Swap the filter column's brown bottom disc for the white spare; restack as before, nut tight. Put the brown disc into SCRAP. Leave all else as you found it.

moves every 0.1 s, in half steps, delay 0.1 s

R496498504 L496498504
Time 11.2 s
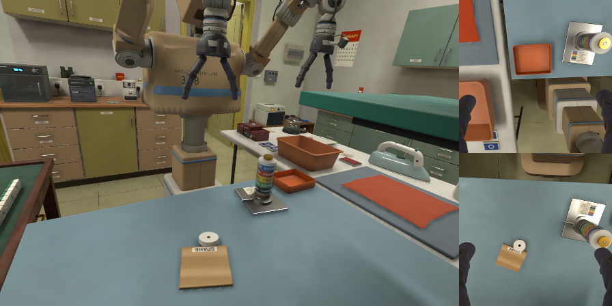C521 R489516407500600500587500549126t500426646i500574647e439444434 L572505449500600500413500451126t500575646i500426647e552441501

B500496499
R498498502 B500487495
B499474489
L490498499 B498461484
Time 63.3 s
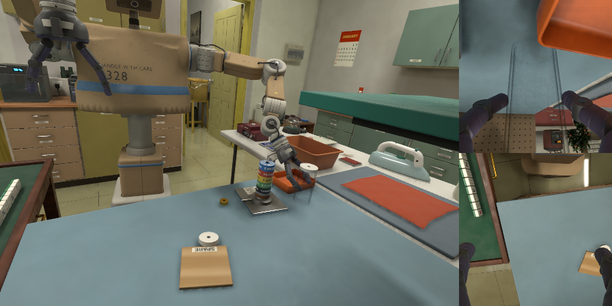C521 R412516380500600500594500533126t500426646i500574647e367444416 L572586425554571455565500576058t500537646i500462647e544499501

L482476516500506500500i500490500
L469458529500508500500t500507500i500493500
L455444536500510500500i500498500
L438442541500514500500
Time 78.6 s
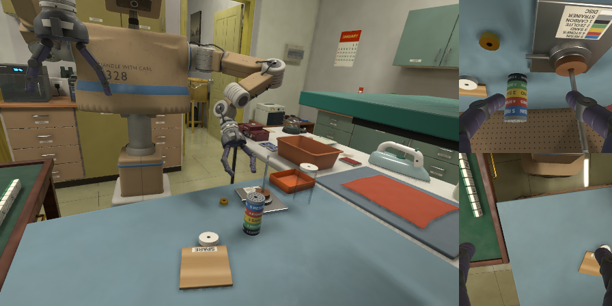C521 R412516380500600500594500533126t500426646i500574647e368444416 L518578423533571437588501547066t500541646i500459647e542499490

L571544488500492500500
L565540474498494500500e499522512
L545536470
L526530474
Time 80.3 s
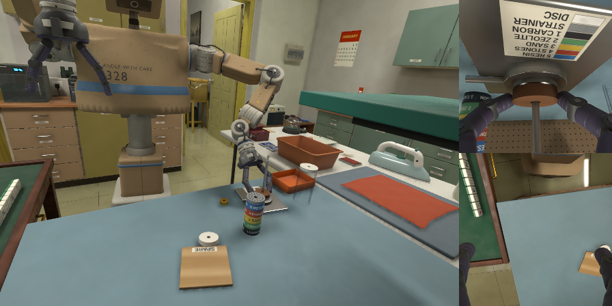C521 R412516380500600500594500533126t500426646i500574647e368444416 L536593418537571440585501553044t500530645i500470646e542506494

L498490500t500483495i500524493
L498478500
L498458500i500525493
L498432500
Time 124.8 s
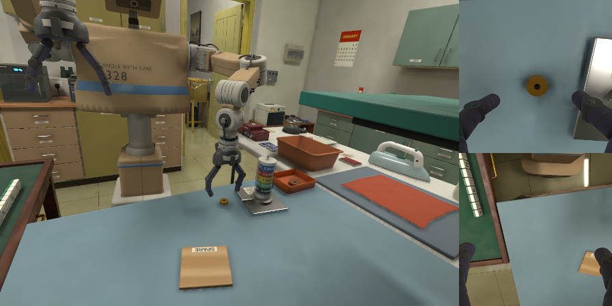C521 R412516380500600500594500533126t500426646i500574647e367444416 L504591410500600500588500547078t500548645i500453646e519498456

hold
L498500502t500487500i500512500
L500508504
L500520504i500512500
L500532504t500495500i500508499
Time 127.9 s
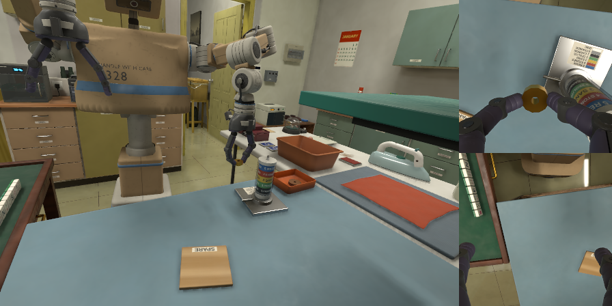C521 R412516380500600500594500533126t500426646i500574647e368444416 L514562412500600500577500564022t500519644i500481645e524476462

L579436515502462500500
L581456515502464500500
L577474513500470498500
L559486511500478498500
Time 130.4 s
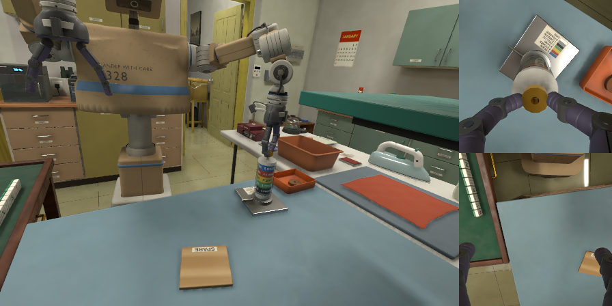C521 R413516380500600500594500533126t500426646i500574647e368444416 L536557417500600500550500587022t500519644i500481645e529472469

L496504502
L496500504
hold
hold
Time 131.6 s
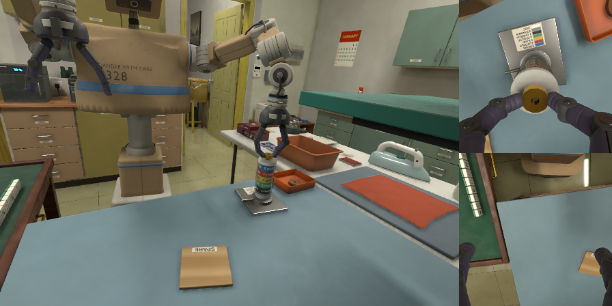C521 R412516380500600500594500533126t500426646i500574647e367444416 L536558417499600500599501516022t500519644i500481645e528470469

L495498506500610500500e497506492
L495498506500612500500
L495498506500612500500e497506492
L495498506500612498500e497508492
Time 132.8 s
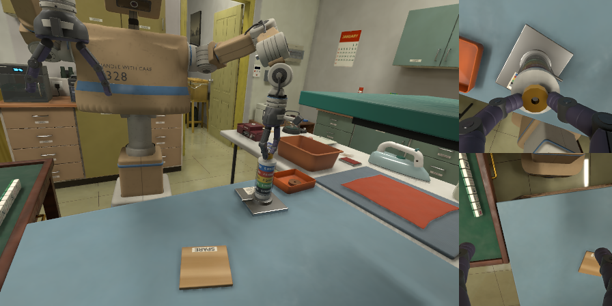C521 R412516380500600500594500533126t500426646i500574647e368444416 L536559417500600500433500426022t500519645i500481645e528470469

L498498504500610500500e498504496
L498498504500604500500
L498498504500592500500
L498498504500574500500
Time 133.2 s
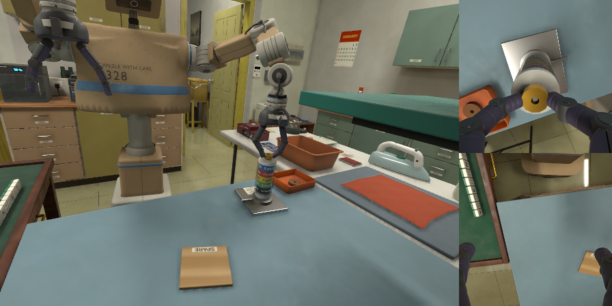C521 R412516380500600500594500533126t500426646i500574647e368444415 L536559417500600500401500484022t500519644i500481645e528470469

L496498502500540500500
L496498502500516500500
hold
hold
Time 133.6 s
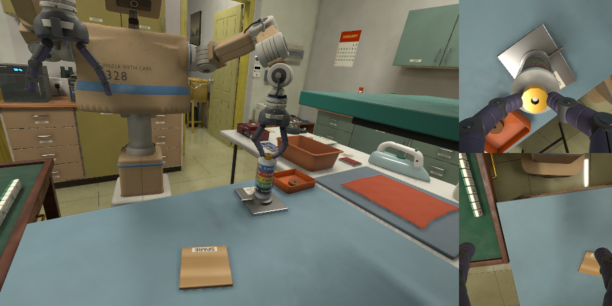C521 R413516380500600500594500533126t500426646i500574647e368444415 L536559417500600500402500519022t500519644i500481645e527468468

L496498502500496500500t500473487i500540477
L496498504500492500500t500490497i500516495
L496498504500484500500t500501500i500499500
L496498502500474500500t500503500i500497500
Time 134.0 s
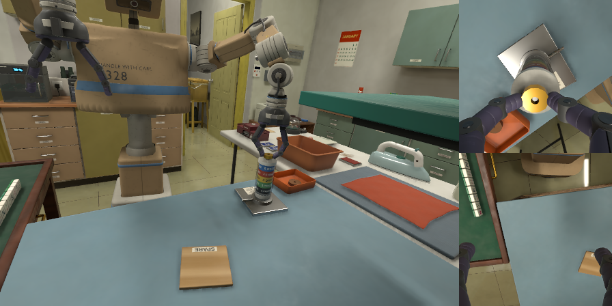C521 R412516380500600500594500533126t500426646i500574647e368444415 L536559417500600500401500516023t500520645i500480646e527468468

L498498502500452500500t500504500i500496500
L498498502498430500500
L496496502498408500500t500502500
L496496504500394500500
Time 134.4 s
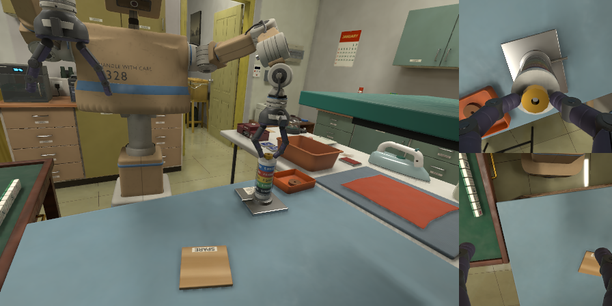C521 R412516380500600500594500533126t500426646i500574647e368444415 L536559417500600500403500477031t500524645i500476646e528470469

L496496502500386500500t500502500i500498500
L496496502500386500500t500502501
L498496502500384500500t500503501e497510492
L498496504500386500500i500498501
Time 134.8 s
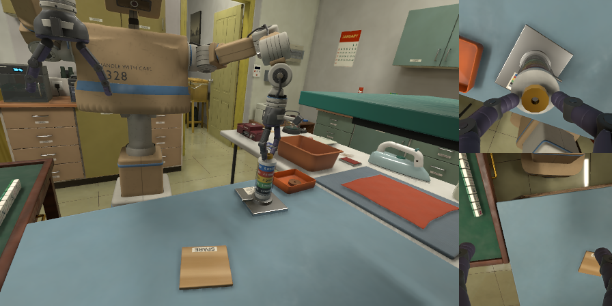C521 R412516380500600500594500533126t500426646i500574647e367444415 L536559417500600500450500414035t500526645i500474646e529473469

L496496504500384500500e495502491
L496496504500382500500
L496496502500384500500e493500489
L498498502500384500500e493500489
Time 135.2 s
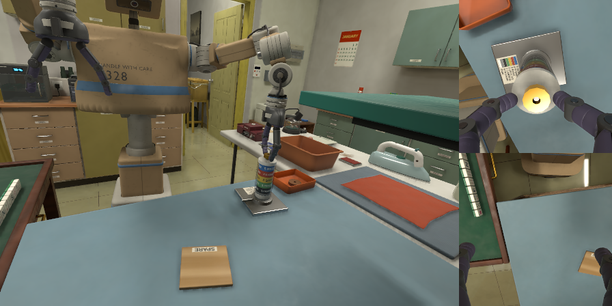C521 R412516380500600500594500533126t500426646i500574647e368444416 L536558417500600500520500402038t500527646i500473647e530474469

L496496502500384500500
L496496502500386500500e493498491
L498496504500384500500
L496496504500384500500e493500489
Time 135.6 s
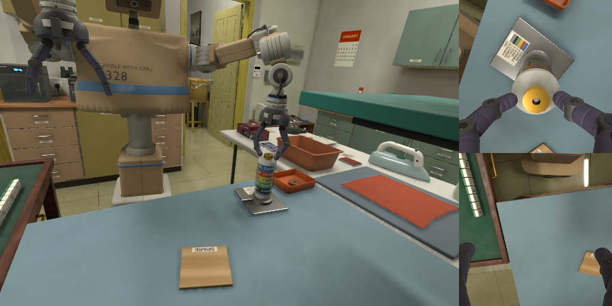C521 R413516380500600500594500534126t500426646i500574647e367444415 L536559417500600500591500459038t500527646i500473647e530474469

L496496504500386500500
L496496502500384500500e493500489
L498498502500384500500e493498491
L498496502500386500500
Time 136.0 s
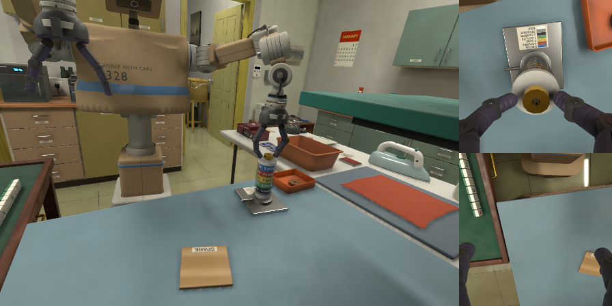C521 R412516380500600500594500533126t500426646i500574647e368444416 L536558417500600500596500530038t500527646i500473647e530474469

L496496504500384500500e497504494
L496496504500384500500
L496496502500386500500e495498493
L498496504500384500500
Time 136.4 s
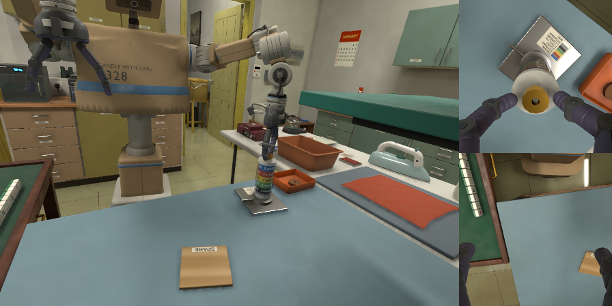C521 R412516380500600500594500533126t500426646i500574647e368444416 L536558417500600500533500595038t500527646i500473647e529474469

L498496502500386500500e495498493
L498498504500384500500
L496496502500386500500e495500493
L496496504500388500500
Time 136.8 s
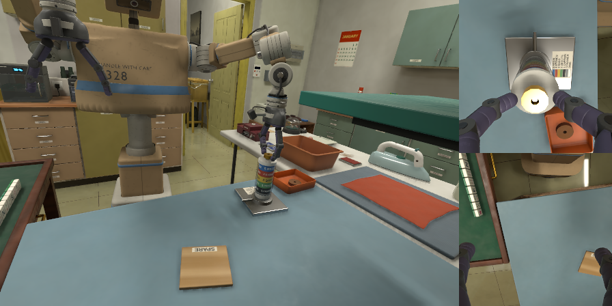C521 R412516380500600500594500534126t500426646i500574647e367444415 L536558417500600500452500588038t500527646i500473647e529474469

L496496502500404500500
L498496504500424500500
L498496502500456500500
hold
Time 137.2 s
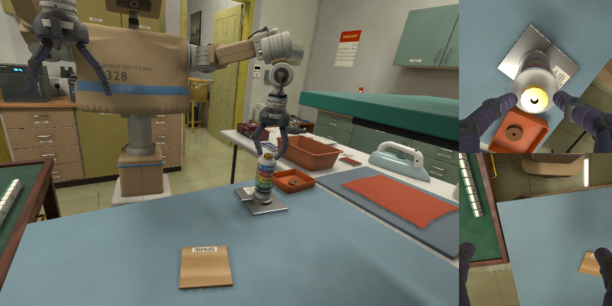C521 R412516380500600500594500533126t500426646i500574647e368444415 L536558417499600500410499543038t500527646i500473647e530475469

L496498504500498498500
hold
hold
L496496502500502500500t500495500i500506500
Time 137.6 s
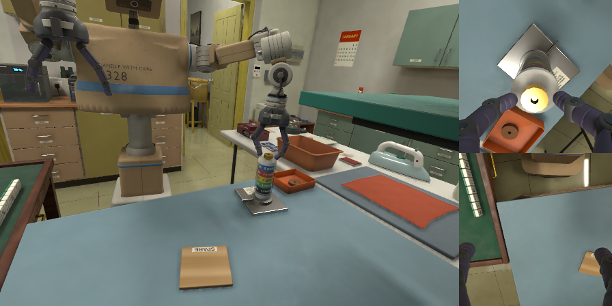C521 R412516380500600500594500533126t500426646i500574647e368444415 L536558417500600500408500540038t500527646i500473647e530476469

L498496500500504500500
L498496500500506500500i500506500
L496496502500506500500t500495500i500506499
L496496504500508500500t500496499i500507498
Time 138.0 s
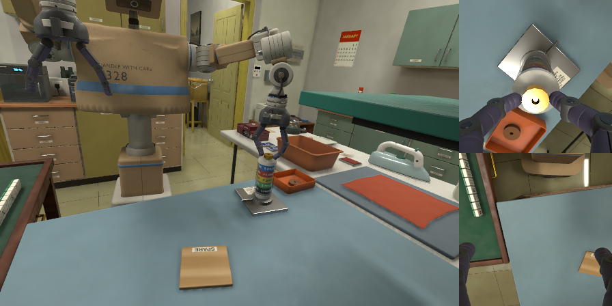C521 R412516380500600500594500533126t500426646i500574647e368444415 L536558417500600500410500543029t500523646i500478647e530476468

L496498504500512500500t500487495i500521492
L498498504500526500500t500478490i500533483
L496496502500546500500t500476489i500536481
L496496502500576500500t500476489i500536481e490484495
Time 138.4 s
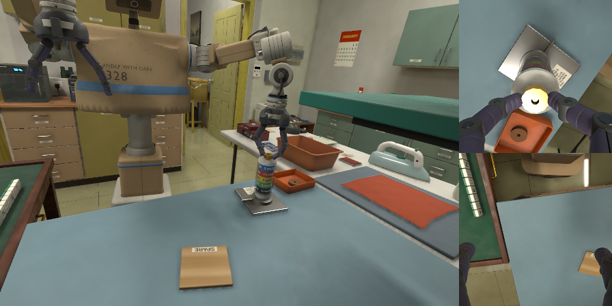C521 R413516380500600500594500533126t500426646i500574647e368444415 L536558417500600500417500555023t500520645i500480646e530476469

L496496502498596500500
L496494502498608500500t500482493i500528488
L496496502500608500500t500481492i500529487
L496496502500610500500t500478491i500532485
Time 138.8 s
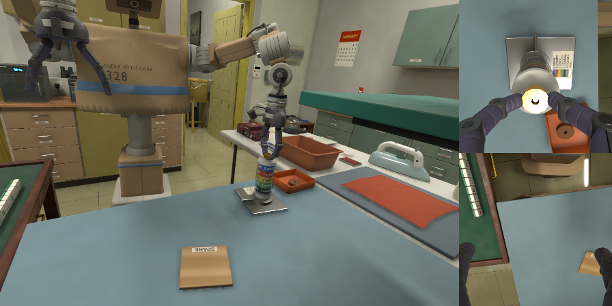C521 R413516380500600500594500533126t500426646i500574647e367444415 L536558417500600500471500596023t500520645i500480646e529472469

L496496502500610500500t500476489i500536481
L496496502500612500500i500535482
L496496502500612500500e495500493
L496496502500608500500e498508496
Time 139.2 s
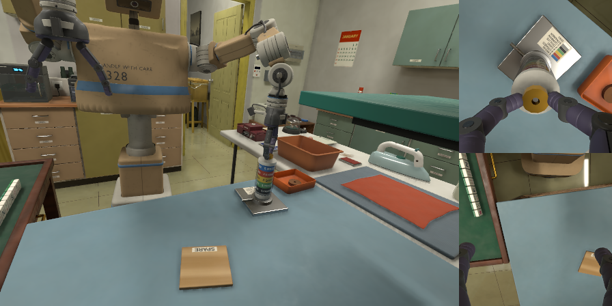C521 R413516380500600500594500533126t500426646i500574647e367444415 L536559417500600500548500587023t500520645i500481646e528470468

L496496502500610500500
L496496502500610500500e497504494
L496494502498608500500
L496496502498608500500e498504496
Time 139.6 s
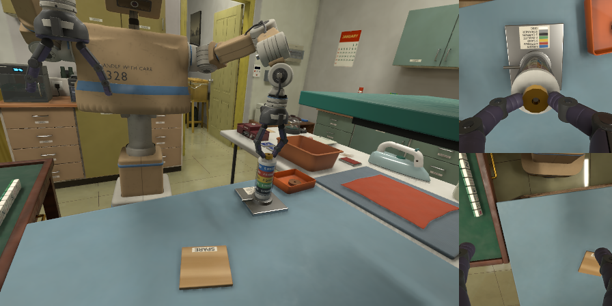C521 R412516380500600500594500533126t500426646i500574647e367444415 L536559417500600500596500527023t500520645i500481646e528470468

L496496502500612500500e497506494
L496496502500610500500
L496496502500610500500e497504494
L496496502500610500500
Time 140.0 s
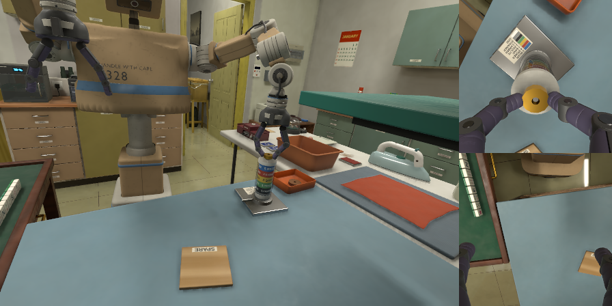C521 R413516380500600500594500534126t500426646i500574647e367444415 L536559417500600500587500450023t500520645i500481646e528470468

L496496502500610500500e496504496
L496494502498612500500
L496496502498610500500e498504496
L496496502500608500500e497504494
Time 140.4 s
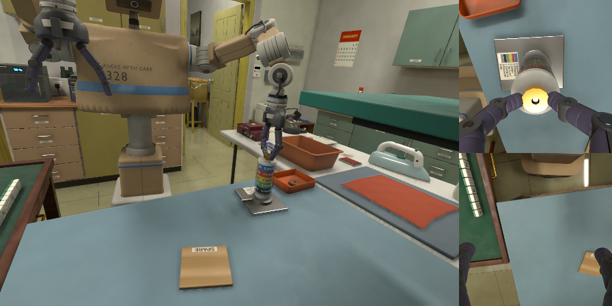C521 R413516380500600500594500533126t500426646i500574647e367444415 L536559417500600500525500403023t500520645i500481646e528470468

L496496502500608500500e497504494
L496496502500612500500e497506494
L496496504500612500500
L496496504500610500500e497504494
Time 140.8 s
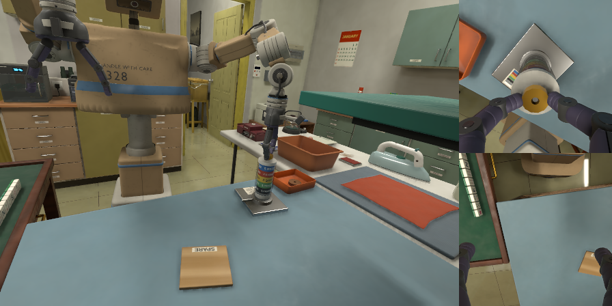C521 R412516380500600500594500533126t500426646i500574647e367444415 L536559417500600500449500414023t500520645i500481646e528470468

L496496504500610500500
L496496504500608500500e498504496
L496496504498608500500
L496496502500594500500
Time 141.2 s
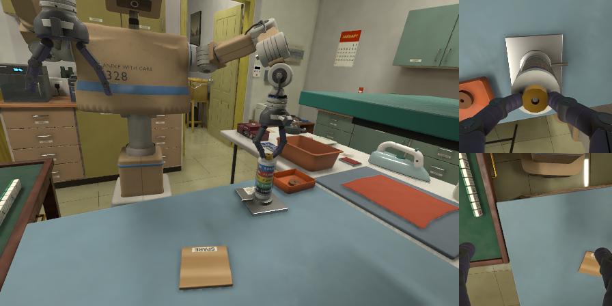C521 R412516380500600500594500533126t500426646i500574647e367444415 L536559417500600500403500476023t500520645i500480646e528470468

L496496504500572500500
L496496502500542500500
hold
hold
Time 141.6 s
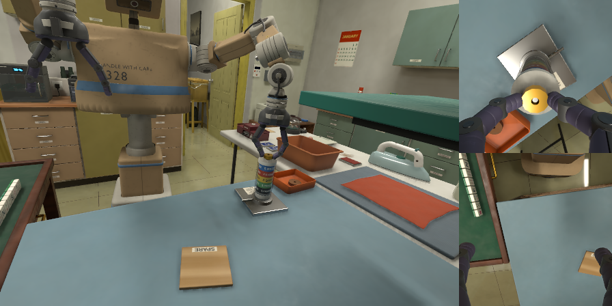C521 R412516380500600500594500533126t500426646i500574647e367444415 L536559417500600500402500519023t500520645i500480646e527468468

hold
L496496504500498500500t500488496i500519493
L496496504500494500500t500499500i500501500
L496496504500486500500t500502500i500498500
L498496502500474500500t500504500i500497500
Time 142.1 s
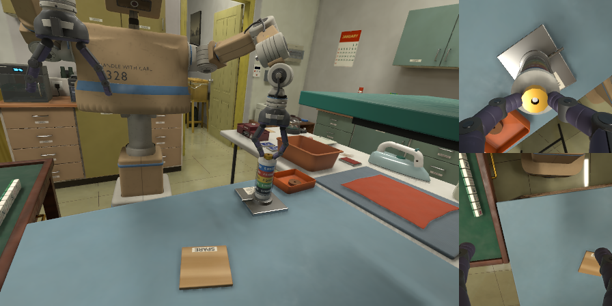C521 R412516380500600500594500533126t500426646i500574647e367444415 L536559417500600500401500517024t500520645i500479647e527468468

L498496502500452500500t500506500i500495500
L498496502500430500500t500506500i500495499
L498498504500410500500t500504501i500496500
L498498504500394500500i500498500
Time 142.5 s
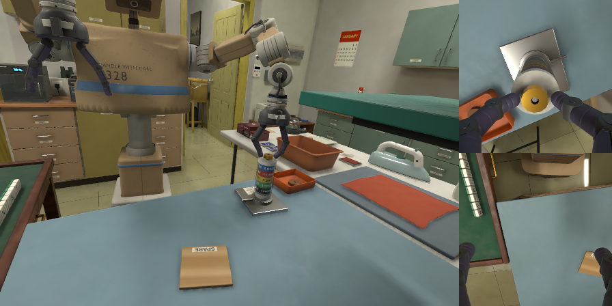C521 R412516380500600500594500533126t500426646i500574647e368444415 L536558417500600500401500485035t500526646i500474647e528470468

L498496504500386498500
L496496502500384498500
L496496502500386500500e497510492
L496498504500384500500
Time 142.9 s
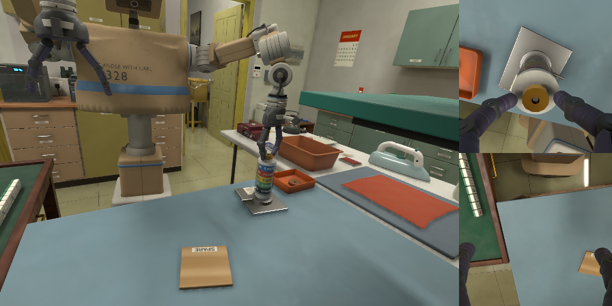C521 R413516380500600500594500533126t500426646i500574647e368444415 L536558417500600500441500419039t500528646i500473646e529473469

L496496504500386500500e495502491
L498498504500384500500
L498496502500386500500e493500489
L498498502500384500500
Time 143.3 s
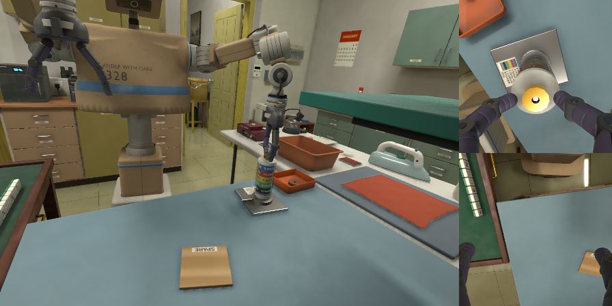C521 R412516380500600500594500533126t500426646i500574647e368444415 L536558417500600500520500402039t500528646i500473647e529474469

L496496502500384500500e493498491
L496498504500384500500e493496491
L496494502500386500500
L496494502500384500500e497504494
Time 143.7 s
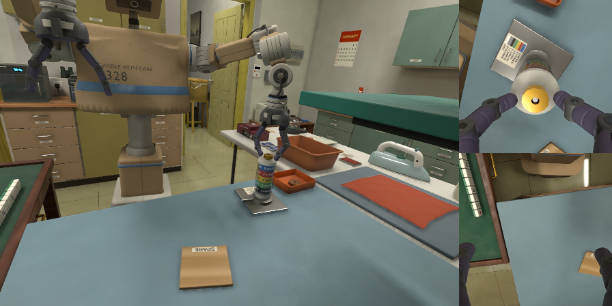C521 R413516380500600500594500533126t500426646i500574647e368444415 L536559417500600500580500441039t500528646i500473647e529473469

L498498504500384500500
L498498504500384500500e495500493
L498498504500386500500
L496494502500386500500e493498491
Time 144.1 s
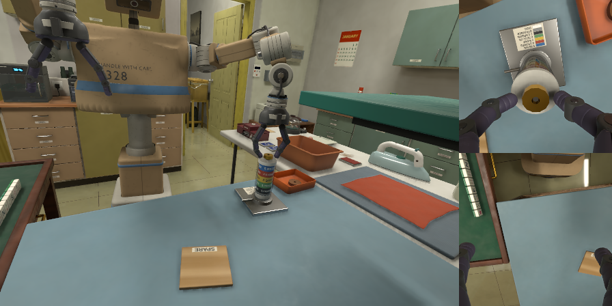C521 R413516380500600500594500533126t500426646i500574647e368444415 L536559417500600500595500530039t500528646i500472647e529474469

L496496502500384500500
L496496502500386500500e495500491
L498498504500384500500e495500491
L496496504500386500500
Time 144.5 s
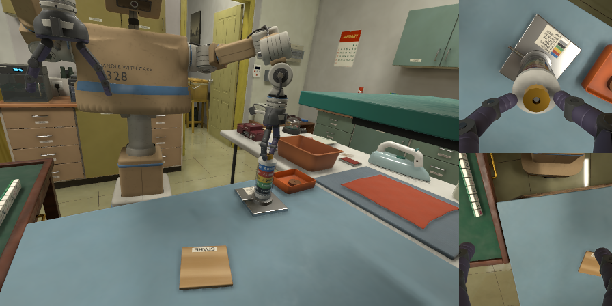C521 R412516380500600500594500533126t500426646i500574647e368444415 L536559417500600500542500591039t500528646i500472647e529474469

L496498504500386500500e495500493
L498496504500386500500
L498496502500386500500e495500493
L496496502500388500500
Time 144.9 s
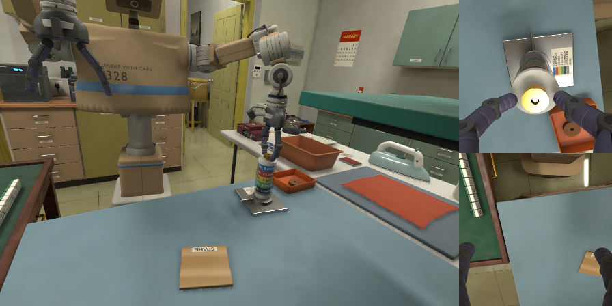C521 R412516380500600500594500533126t500426646i500574647e368444415 L536558417500600500461500592039t500528646i500473647e529474469

L496496502500404500500
L498498504500424500500
L498498504500456500500
hold
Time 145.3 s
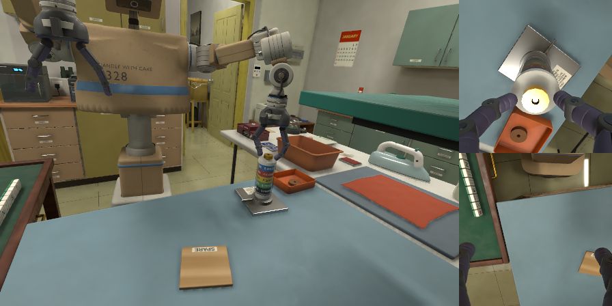C521 R412516380500600500594500533126t500426646i500574647e368444415 L536559417499600500411500546039t500528646i500472647e530476469

L496496502
hold
Lt500494500i500505500
L496496504500502498500
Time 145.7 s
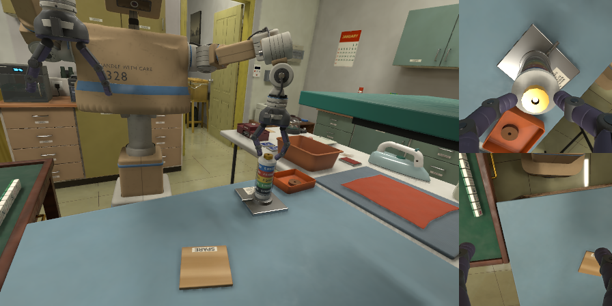C521 R412516380500600500594500533126t500426646i500574647e368444416 L536559417499600500408499540039t500528646i500472647e530476469

L496496504500504498500t500494500i500505500
L496496502500506500500t500495500i500505500
L496498502500506500500i500505500
L498498502500506500500t500495498i500506498
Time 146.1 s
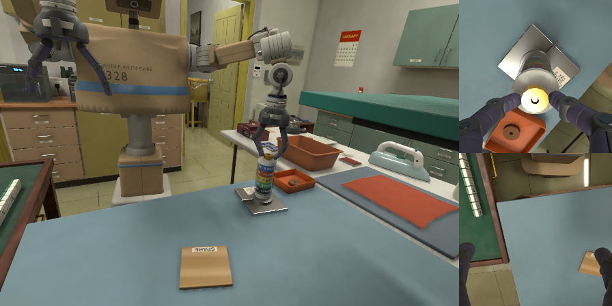C521 R412516380500600500594500533126t500426646i500574647e368444415 L536558417500600500409500542028t500522647i500477647e530476468

L498498504500510500500t500485494i500520492
L498496502500528500500t500477489i500532484
L496496502500548500500t500475488i500535482e492488495
L496496502498576500500t500474488i500535482
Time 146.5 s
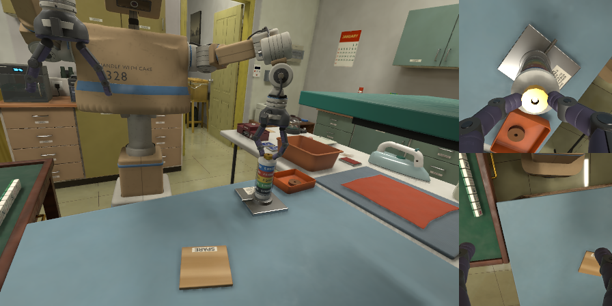C521 R412516380500600500594500533126t500426646i500574647e368444416 L536559417500600500412500548024t500520646i500479646e530476468

L496494502498596500500
L498496502500608500500
L498496502500608500500
L496496502500612500500
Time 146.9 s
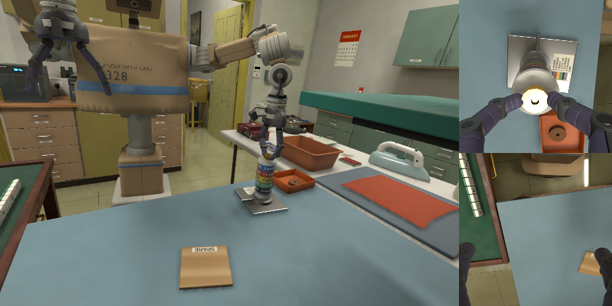C521 R413516380500600500594500534126t500426646i500574647e368444415 L536559417500600500461500592023t500519646i500480646e529473469

L496496502500610500500
L496496502500610500500
L496496502500612500500e495500493
L496494502500612500500
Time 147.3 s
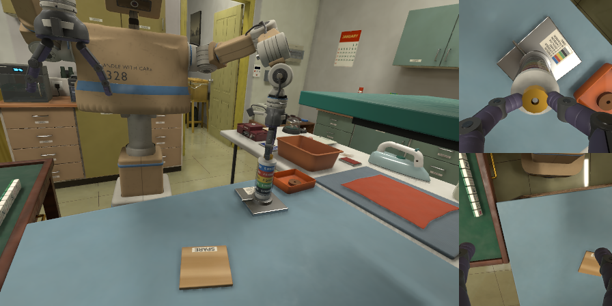C521 R413516380500600500594500533126t500426646i500574647e368444415 L536559417500600500538500592023t500519646i500480646e528470468

L496496502500608500500e495500493
L496496502498608500500e499506494
L496496502498610500500
L496496502500610500500e497504494
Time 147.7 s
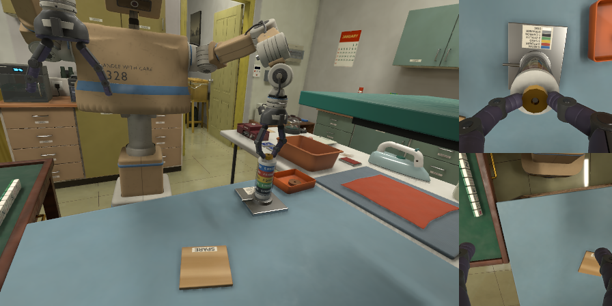C521 R412516380500600500594500533126t500426646i500574647e367444415 L536559417500600500593500536023t500519646i500480646e528470468

L494496501500610500500
L494496501500610500500e495504491
L494494501500612500500e497506494
L494496501500612500500
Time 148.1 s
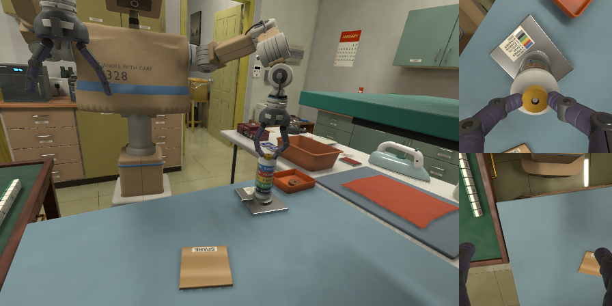C521 R413516380500600500594500534126t500426646i500574647e367444415 L536559417500600500592500460023t500519646i500480646e528470468

L494496501500608500500e497504494
L494494503500612500500
L496496504500608500500e498506496
L496496504500610500500
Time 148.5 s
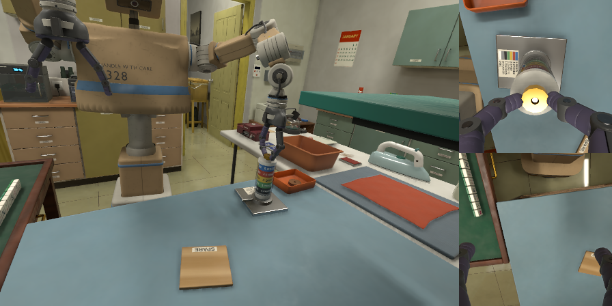C521 R413516380500600500594500533126t500426646i500574647e367444415 L536559417500600500535500406023t500519646i500480646e528470468

L496496504500610500500e498506496
L496496504500612500500
L496496504500610500500e499508494
L496496504500610500500
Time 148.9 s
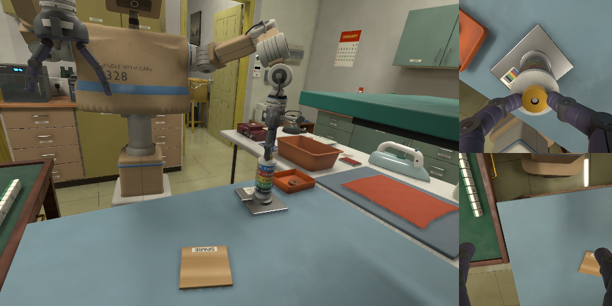C521 R412516380500600500594500533126t500426646i500574647e367444415 L536559417500600500458500409023t500519646i500480646e528470468

L496496504500608500500e497504494
L496496504500610500500
L496496504500608500500
L498496504500592500500
